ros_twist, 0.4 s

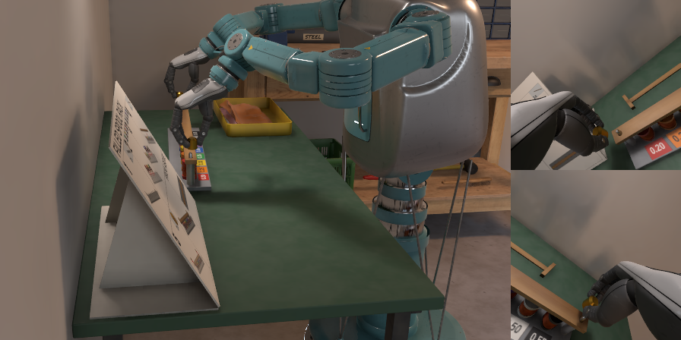R 570 -258 119, 16 -3 -99, 97 -17 16, 14, tips 15 30 124, 22 60 126, 4 59 125. L 575 182 121, 4 0 -100, -99 -12 -3, 14, tips 14 -31 124, 21 -60 126, 4 -60 126. Base. Camera 691 1512 535, -18 -92 -34, -98 18 3

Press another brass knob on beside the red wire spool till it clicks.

right_twist: {linear: {x: -0.018, y: -0.018, z: -0.015}, angular: {x: 0.00, y: 0.00, z: 0.00}}
right_gripper: {position: 0.000}
right_thumb: {thumb_x: 0.000, thumb_y: 0.000, thumb_z: 0.000}
right_index: {index_x: 0.000, index_y: 0.000, index_z: 0.000}
right_middle: {middle_x: 0.000, middle_y: 0.000, middle_z: 0.000}
left_twist: {linear: {x: 0.006, y: -0.047, z: -0.022}, angular: {x: 0.00, y: 0.00, z: -0.03}}
left_gripper: {position: 0.000}
left_thumb: {thumb_x: 0.000, thumb_y: 0.000, thumb_z: 0.000}
left_index: {index_x: 0.000, index_y: 0.000, index_z: 0.000}
left_middle: {middle_x: 0.000, middle_y: 0.000, middle_z: 0.000}
cmd_vel: {linear: {x: 0.000, y: 0.000}, angular: {z: 0.000}}
